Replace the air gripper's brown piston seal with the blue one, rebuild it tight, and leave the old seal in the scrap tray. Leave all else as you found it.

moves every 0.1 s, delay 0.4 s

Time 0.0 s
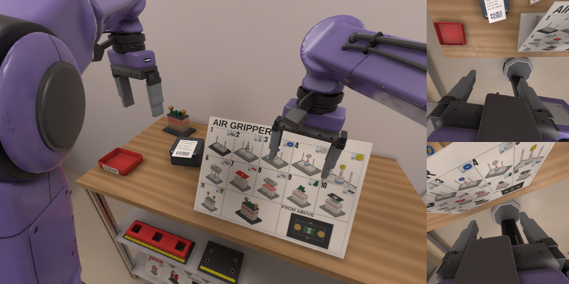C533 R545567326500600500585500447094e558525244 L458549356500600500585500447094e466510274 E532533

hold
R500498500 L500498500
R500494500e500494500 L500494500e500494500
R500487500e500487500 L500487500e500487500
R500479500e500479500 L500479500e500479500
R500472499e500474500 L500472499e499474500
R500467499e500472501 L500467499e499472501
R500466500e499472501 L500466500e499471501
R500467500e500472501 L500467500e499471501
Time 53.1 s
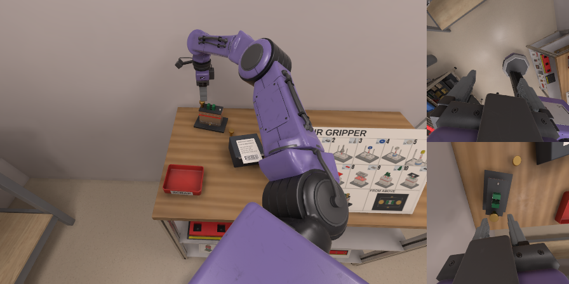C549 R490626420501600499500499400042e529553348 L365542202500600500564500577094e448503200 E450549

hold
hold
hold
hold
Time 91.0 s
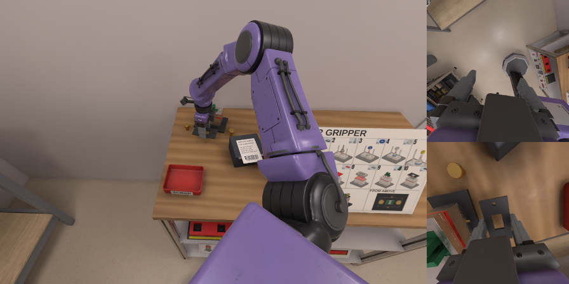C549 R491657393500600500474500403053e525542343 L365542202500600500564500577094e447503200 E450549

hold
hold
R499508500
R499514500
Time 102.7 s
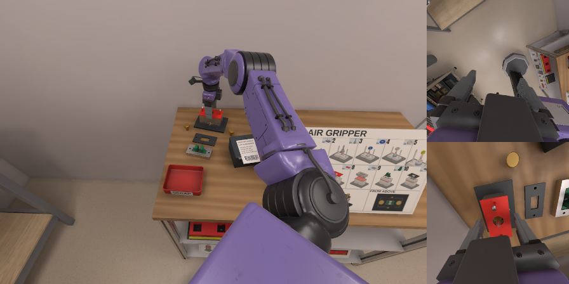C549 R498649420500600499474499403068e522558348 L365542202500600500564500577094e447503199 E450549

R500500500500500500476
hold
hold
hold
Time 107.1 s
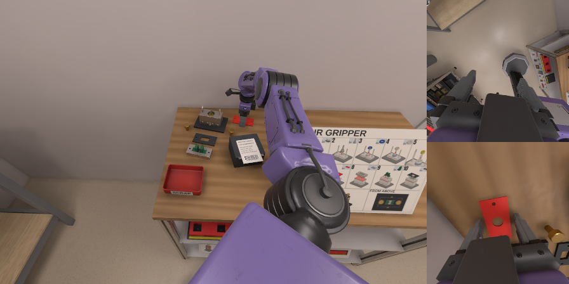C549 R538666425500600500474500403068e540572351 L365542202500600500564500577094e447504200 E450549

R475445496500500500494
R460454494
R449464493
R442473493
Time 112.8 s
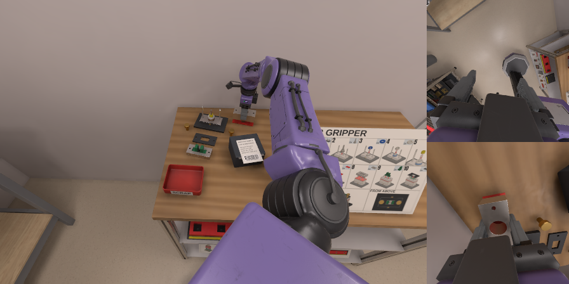C549 R538657425500600500474500403048e543564350 L365542202500600500564500577094e447503199 E450549

R500514499
R500511500
hold
R500504500500500500514
hold
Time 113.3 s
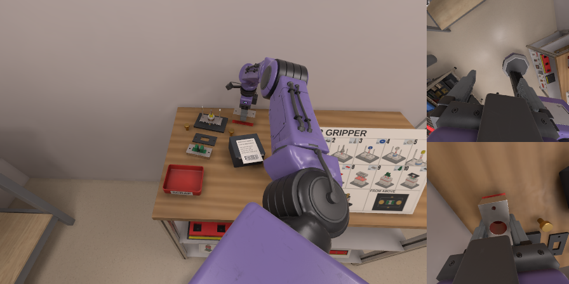C549 R538659424500600500474500403048e543565350 L365542202500600500564500577094e447503199 E450549

R500501499
hold
hold
hold
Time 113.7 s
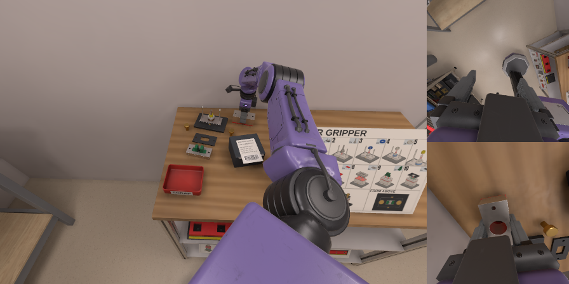C549 R538662425500600500474500403061e542567350 L365542202500600500564500577094e447503199 E450549

hold
hold
hold
R500484500
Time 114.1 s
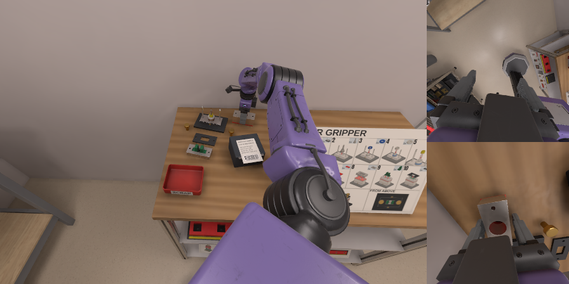C549 R538662425500600500474500403062e542568351 L365542202500600500564500577094e447504200 E450549

R499468500
R491452499
R481446497
R465451495
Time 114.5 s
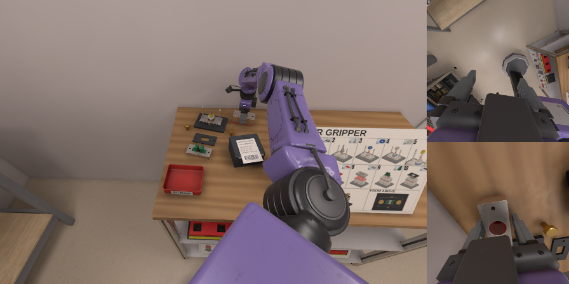C549 R538662425500600500474500403062e542568351 L365542202500600500564500577094e447504200 E450549

R451460493500500500483e482471495
R440471492e476479496
R435478492e471485496
R433482492e467491497
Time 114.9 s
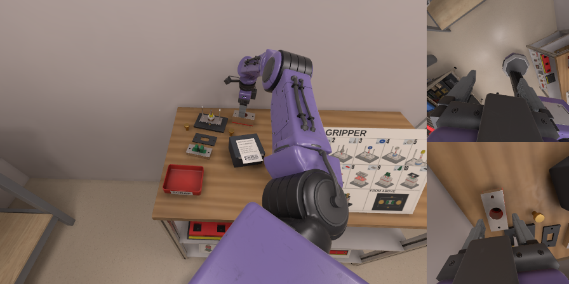C549 R535649424500600500474500403062e543559349 L365542202500600500564500577094e447504200 E450549

R434484491e465495497
R444487492e470498497
R457491494e477501498
R473494496
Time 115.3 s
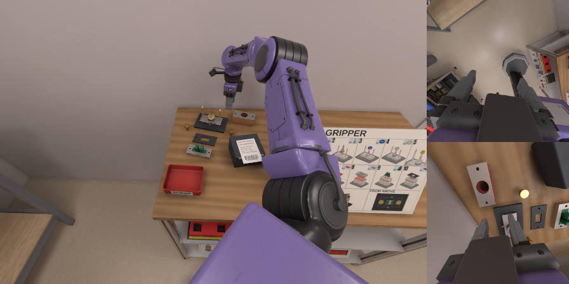C549 R517640422500600500474500403045e537551348 L365543202500600500564500577094e447504200 E450549

R486497498500500500500
hold
hold
hold
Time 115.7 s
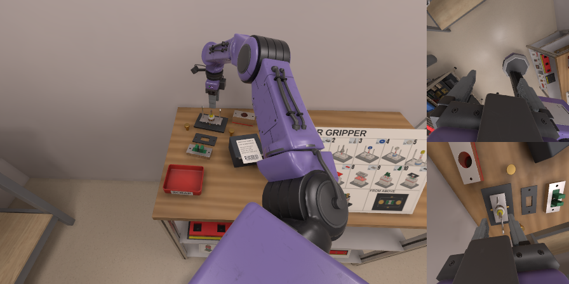C549 R501636420500600500474500403045e527550347 L365543202500600500564500577094e448504200 E450549

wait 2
R500517500
R501535500
R501551500
R500555501
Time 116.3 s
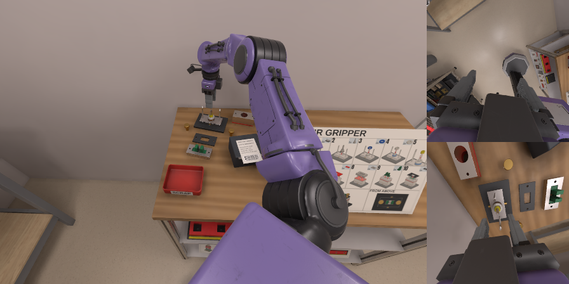C549 R498635420500600500474500403045e525550346 L365542202500600500564500577094e447504200 E450549

R500545501
R501531500
R501516499
R501507499
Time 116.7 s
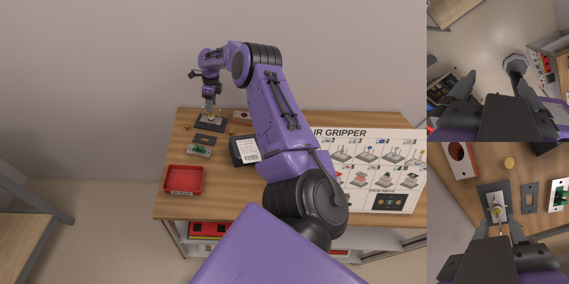C549 R498643420500600500474500403045e524554348 L365542202500600500564500577094e447504200 E450549

hold
hold
hold
R500500500500500500476
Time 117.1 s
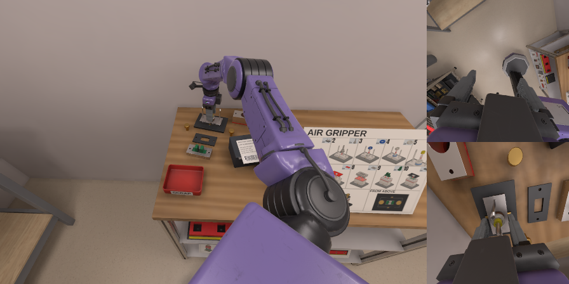C549 R498655420500600500474500403045e522562349 L365542202500600500564500577094e447503199 E450549

hold
hold
hold
hold
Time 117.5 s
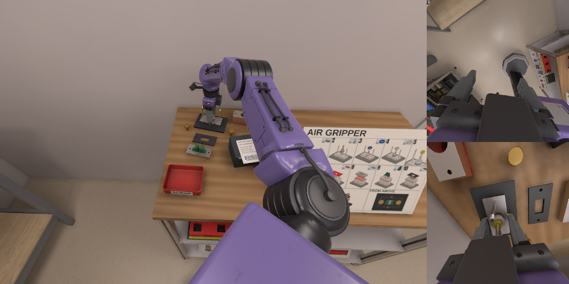C549 R498656420500600500474500403045e522562349 L365542202500600500564500577094e447504200 E450549

hold
R500485500
R500470500
R499457500
R498455497
R488464488e503471492
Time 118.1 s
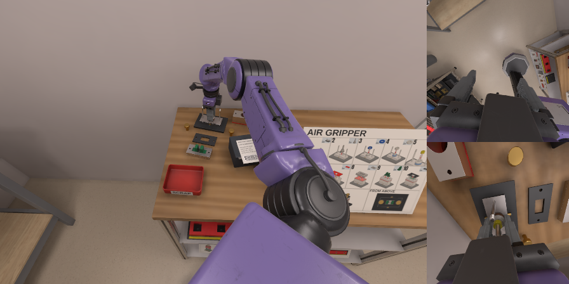C549 R498656420500600500474500403029e522562349 L365542202500600500564500577094e447504200 E450549

R476478477e497472491
R465498467
R459515461
R456527458
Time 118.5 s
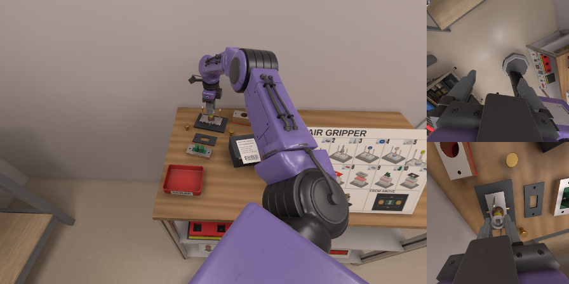C549 R498645420500600500474500403029e523555347 L365542202500600500564500577094e447504200 E450549

R456533458
R457538458
R460540461
R469537470
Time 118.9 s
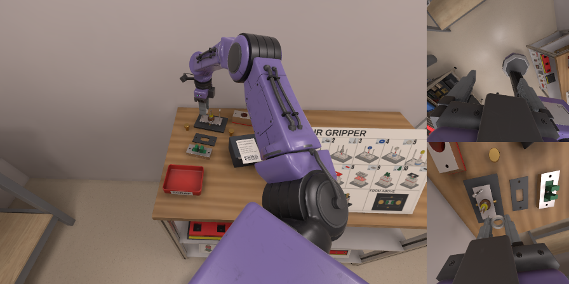C549 R489642411500600500474500403029e521547344 L365542202500600500564500577094e447504200 E450549

R480531480
R490521489
hold
hold
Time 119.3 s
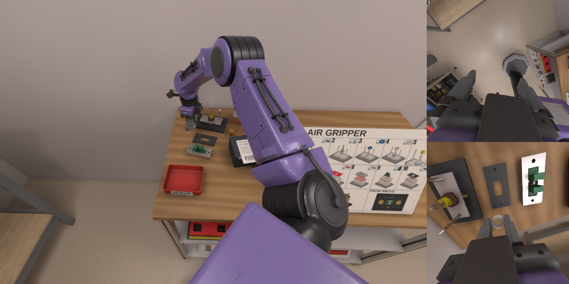C549 R476653399500600500474500403029e511548342 L365543202500600500564500577094e447504200 E450549

hold
hold
hold
R500507500
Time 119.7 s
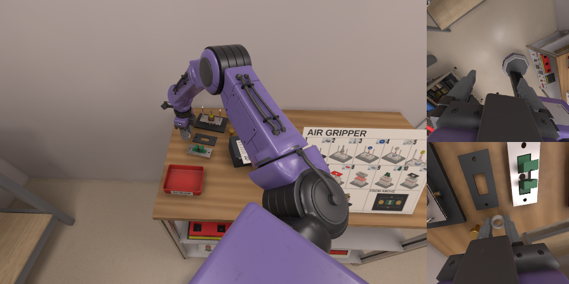C549 R471661394500600500474500403029e507551341 L365543202500600500564500577094e448504200 E450549

R500514500
R500516500
R499513501e501511504
hold
R500504500500500500515
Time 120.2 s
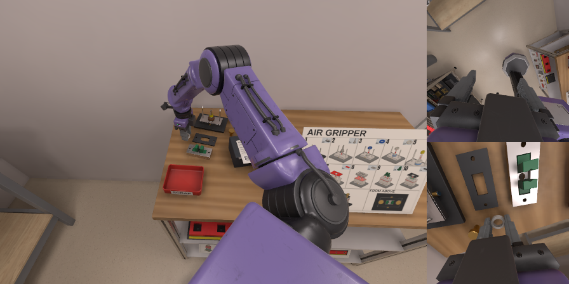C549 R471662394500600500474500403029e507552341 L365543202500600500564500577094e447504200 E450549

hold
hold
hold
hold
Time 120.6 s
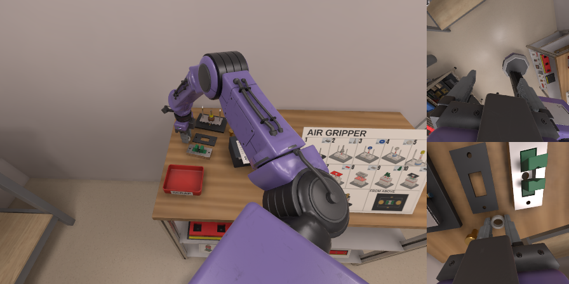C549 R471666394500600500474500403029e506555342 L365543202500600500564500577094e447503200 E450549

hold
R500493500
R500483501
R502463502
R505446505
R515439514
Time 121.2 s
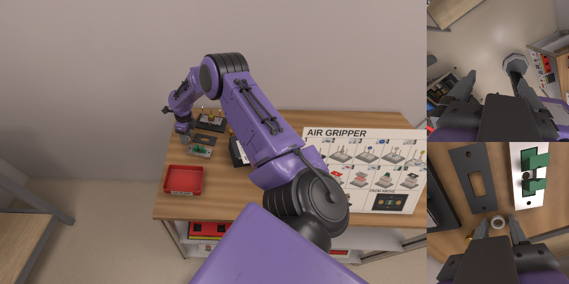C549 R471666393500600500474500403044e506556342 L365543202500600500564500577094e447504200 E450549

R527442525
R540454536
R548466545e533501511
R553476549
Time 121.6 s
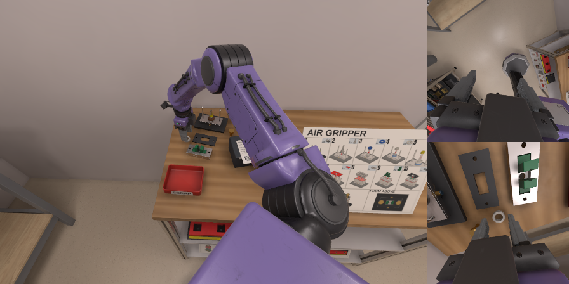C549 R471658394500600500474500403044e508549341 L365543202500600500564500577094e448503200 E450549

R554480550
R546484542
R535487531
R522492519
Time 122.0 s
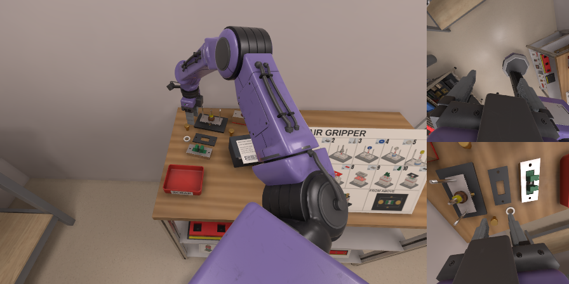C549 R481642404500600500474500403044e516543342 L365543202500600500564500577094e447504200 E450549

hold
hold
hold
hold
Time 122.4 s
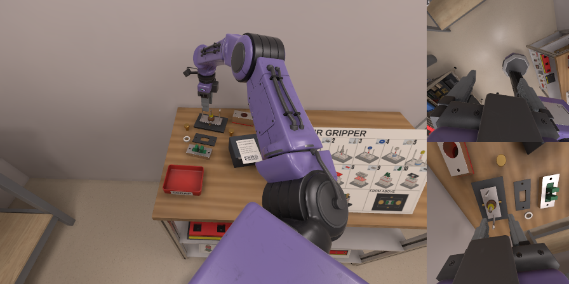C549 R495636417500600499474499403044e524549345 L365543202500600500564500577094e447504200 E450549

hold
hold
R499519500
R499538499
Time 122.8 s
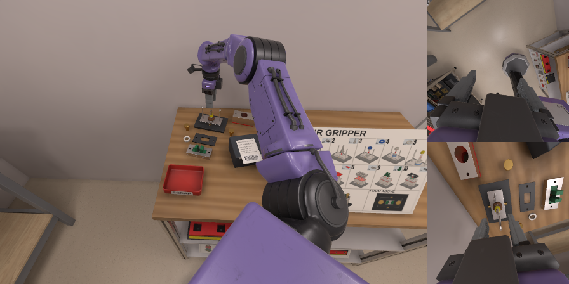C549 R498635420500600500474500403044e525550346 L365543202500600500564500577094e447504200 E450549

R500556499
R500561500
R501551500
R501534500
R500518500
hold
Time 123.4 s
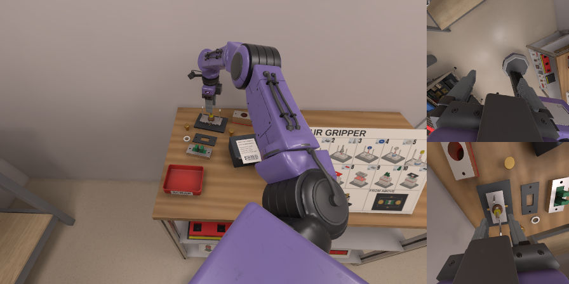C549 R498644420500600500474500403044e523555348 L365543202500600500564500577094e447504200 E450549

hold
hold
R500500500
R500500500500500500477
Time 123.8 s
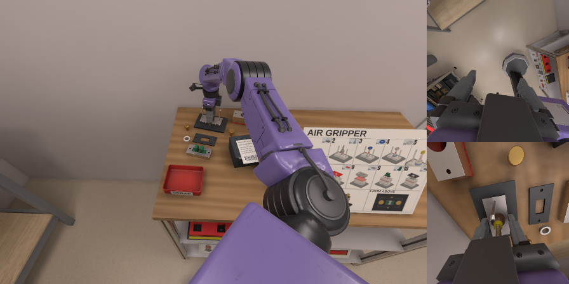C549 R498657419500600499474499403044e521564349 L365543202500600500564500577094e447503199 E450549

hold
hold
hold
hold
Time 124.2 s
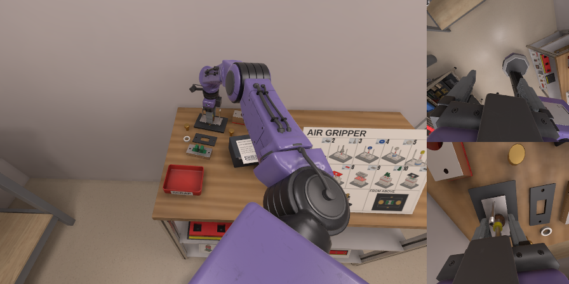C549 R498658420500600500474500403044e521564349 L365543202500600500564500577094e447504200 E450549

hold
R500483500
R500466500
R500452500
R500448496e511465494
R495453481
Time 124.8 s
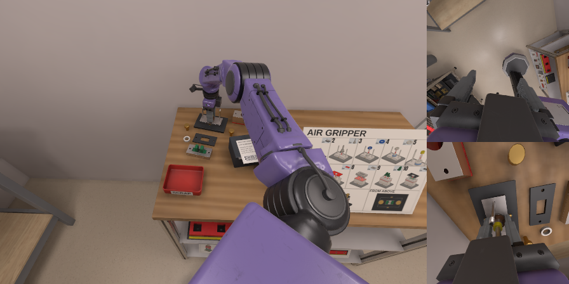C549 R498658420500600500474500403031e521564349 L365543202500600500564500577094e447504200 E450549

R489464464
R484481447
R481497436
R479508429
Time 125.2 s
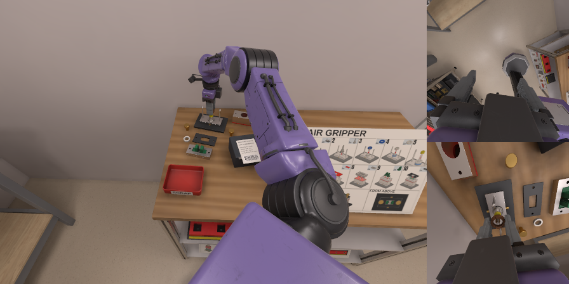C549 R498644419500600500474500403031e523556348 L365543202500600500564500577094e447503200 E450549

R479513427e491466476
R479515427e487470476
R479516427e478474474
R479516427e471477472
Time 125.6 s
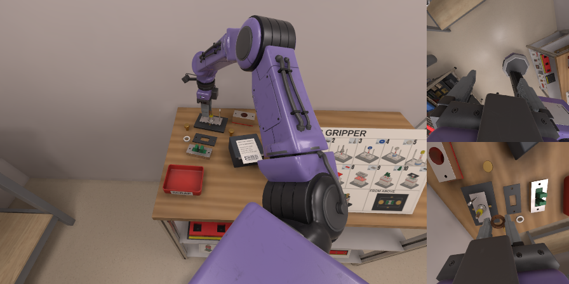C549 R493638404500600500474500403031e525540342 L365542202500600500564500577094e447504200 E450549

R479517427e464480468
R478516427e464484467
R479516427e461488465
R479516427e464491465
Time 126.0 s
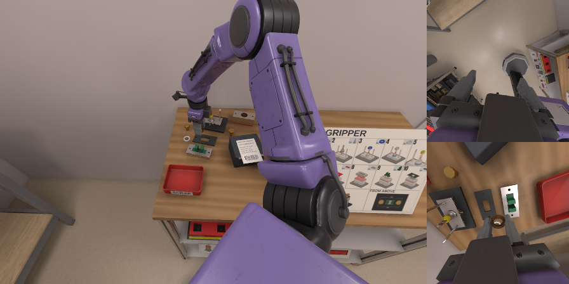C549 R486643382500600500474500403031e521529334 L365542202500600500564500577094e447504200 E450549

R480516430e465494465
R483514441e470497470
R488510455e477499476
R493506473
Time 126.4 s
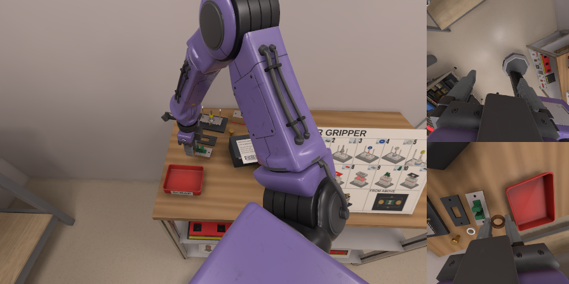C549 R479648359500600500474500403031e510524324 L365543202500600500564500577094e448504200 E450549

R497503486
hold
hold
hold
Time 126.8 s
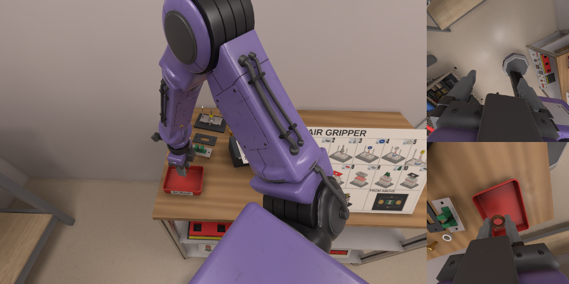C549 R474652342500600500474500403031e499522314 L365542202500600500564500577094e448504200 E450549

hold
R501522500
R502542499
R502544499
R501531500
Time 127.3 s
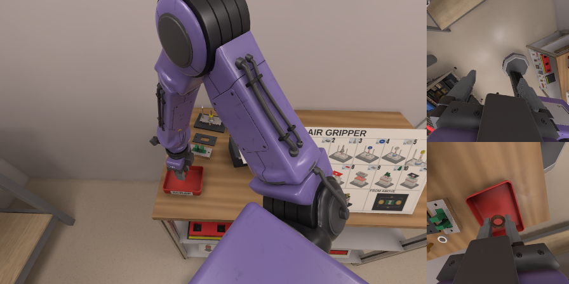C549 R473652339500600500474500403031e498522312 L365542202500600500564500577094e447504200 E450549

R500515501
R501506499500500501515
R501502499
R501501499500500500500
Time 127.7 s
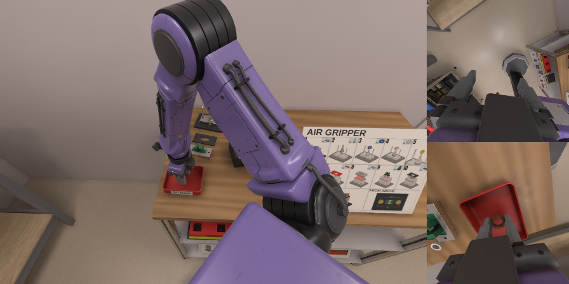C549 R474661339501600499474500403031e494528316 L365542202500600500564500577094e447504200 E450549

hold
hold
hold
hold
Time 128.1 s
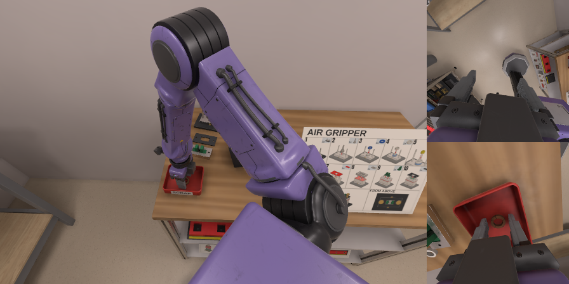C549 R474665339500600500474499403046e493531318 L365542202500600500564500577094e447504200 E450549

hold
R500482500
R502464501
R511448505
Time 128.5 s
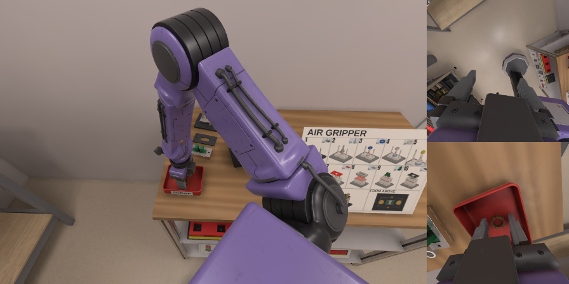C549 R474665339500600500474500403046e493531318 L365542202500600500564500577094e448504200 E450549

R524445509
R541456516
R556471522e548476505
R565485526e549485515
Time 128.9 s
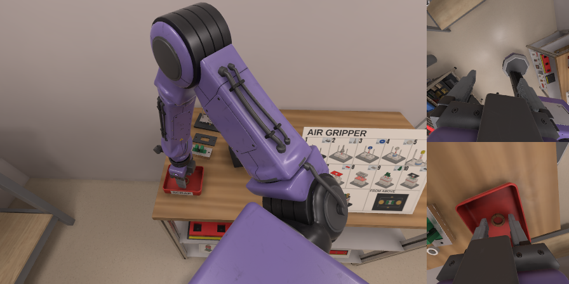C549 R474661339500600500474500403046e494528316 L365542202500600500564500577094e448503199 E450549

R570492528
R571496528
R572497527
R573497526
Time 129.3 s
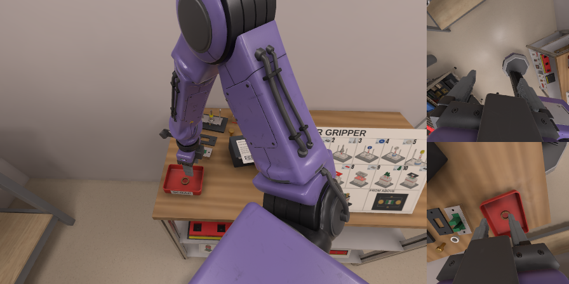C549 R484647344500600500474500403046e506517313 L365543202500600500564500577094e447504200 E450549

R573497527
R573497528
R574498529e547505509
R574498528e543506508
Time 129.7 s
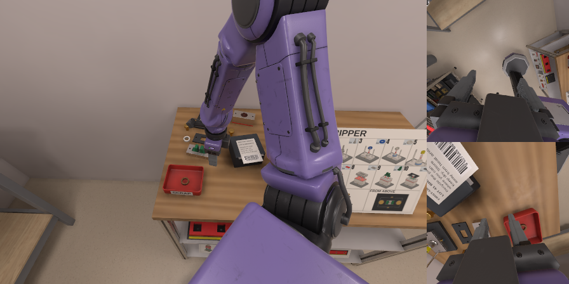C549 R505644352499600499474499403046e522514318 L365542202500600500564500577094e447504199 E450549

R574498528e534508508
R574497528e523509508
R574497528e516511510
R573496529e512513513
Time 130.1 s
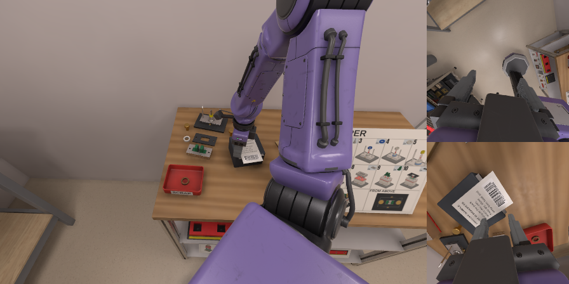C549 R527643361499600499474499403046e536515321 L365542202500600500564500577094e447504200 E450549

R573497529e510516516
R573498529e509520520
R571503528e508525524
R563517525e512533528
